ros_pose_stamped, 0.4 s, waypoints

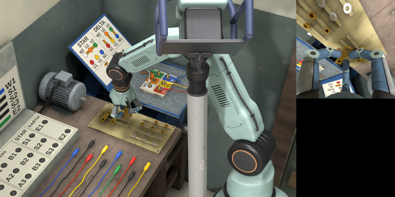R 412 254 56, 12 -10 -99, 49 87 -3, 20, tips 0 -20 132, 14 9 132, -14 9 131. Base. Camera -847 685 1344, 68 -28 -67, -37 -93 2
pose: {position: {x: 0.4122, y: 0.2535, z: 0.0559}, orientation: {x: 0.253, y: 0.964, z: -0.033, w: 0.072}}
gripper: {position: 0.0199}
thumb: {thumb_x: 0.0000, thumb_y: -0.0201, thumb_z: 0.1321}
index: {index_x: 0.0141, index_y: 0.0092, index_z: 0.1317}
middle: {middle_x: -0.0139, middle_y: 0.0094, middle_z: 0.1309}
base: {forward: 0.0000, left: 0.0000, turn_left: 0.000}

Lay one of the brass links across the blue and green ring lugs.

pose: {position: {x: 0.5029, y: 0.1353, z: 0.0755}, orientation: {x: 0.012, y: 0.999, z: -0.035, w: 0.037}}
gripper: {position: 0.0053}
thumb: {thumb_x: 0.0000, thumb_y: -0.0175, thumb_z: 0.1309}
index: {index_x: 0.0120, index_y: 0.0062, index_z: 0.1300}
middle: {middle_x: -0.0125, middle_y: 0.0075, middle_z: 0.1296}
